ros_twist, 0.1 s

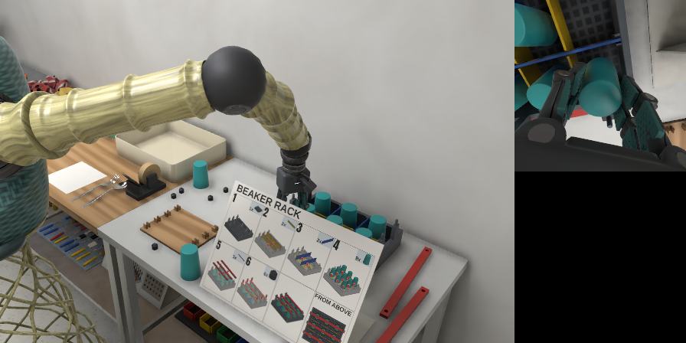R 744 -381 115, 0 -1 -100, -96 29 0, 48. Camera -37 -1252 926, 52 69 -50, 81 -59 2

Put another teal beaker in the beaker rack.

twist: {linear: {x: 0.002, y: -0.004, z: -0.096}, angular: {x: 0.00, y: 0.00, z: 0.00}}
gripper: {position: 0.038}
